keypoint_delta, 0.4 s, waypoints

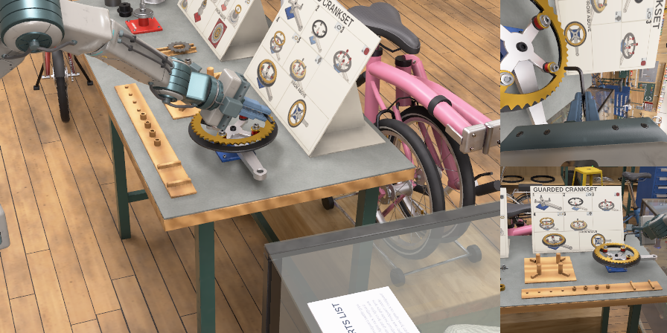R 36 845 1513, 81 50 32, 47 -87 17, 5. Base. Camera 985, 1 54 84, 100 -1 0

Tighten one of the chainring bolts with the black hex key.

R500510500503495501497505499 B500500500
